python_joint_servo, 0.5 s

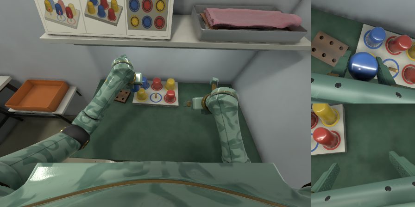R joints 5 10 -13 131 46 -124 57, 414 -207 130, 50 1 -86, 4 -100 1, 110. L joints 35 11 -34 101 48 -116 74, 539 117 141, 50 0 -86, -1 -100 0, 52. Torso joints 382. Base. Head 0 58. Camera 120 0 604, 53 0 -85, 0 -100 0
right.servo_j([0.086, 0.179, -0.226, 2.293, 0.798, -2.157, 1.000])
right.gripper.move(0.110)
left.servo_j([0.609, 0.187, -0.602, 1.768, 0.833, -2.030, 1.289])
left.gripper.move(0.052)
torso.move(0.382)
base.move(0.000, 0.000, 0.000)
head.move(0.001, 1.012)

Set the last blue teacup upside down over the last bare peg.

left.servo_j([0.655, 0.024, -0.709, 1.653, 0.736, -2.011, 1.320])
left.gripper.move(0.048)
